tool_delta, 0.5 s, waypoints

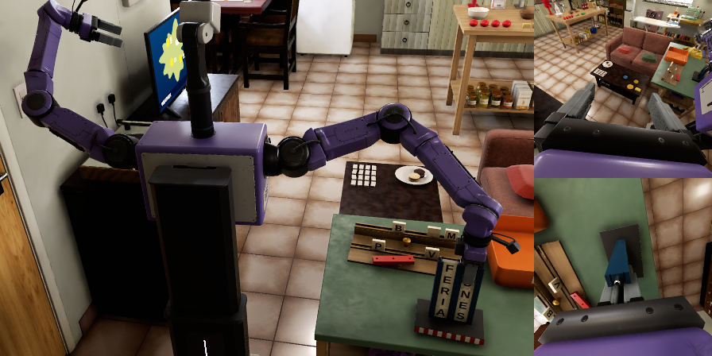R 504 966 1061, 0 100 0, -30 0 -95, 10. L -518 496 1768, 86 43 26, 23 13 -96, 94. Base. Camera 1148, -2 52 86, 100 3 0

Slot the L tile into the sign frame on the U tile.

R500500494500500500514 L500500500 B500500500
